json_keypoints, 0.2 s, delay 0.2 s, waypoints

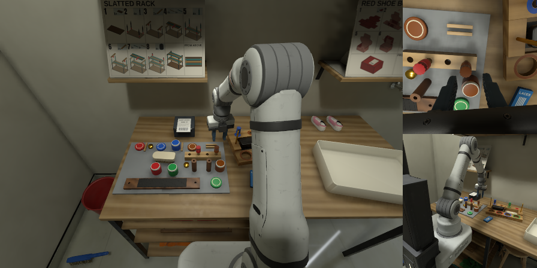R 582 68 151, 0 -1 -100, 16 -99 1, 38. Base. Head 0 44. Camera 5 150 733, 72 0 -69, 0 -100 0
{"arm": {"points": [581.9, 68.2, 271.5, 577.7, 96.3, 151.3, 587.2, 38.7, 151.6]}, "base": [0.0, 0.0, 0.000], "head": [0.000, 0.767]}

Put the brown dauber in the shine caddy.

{"arm": {"points": [574.9, 75.6, 244.9, 570.0, 104.0, 124.8, 579.7, 46.4, 125.0]}, "base": [0.6, 0.0, 0.000]}
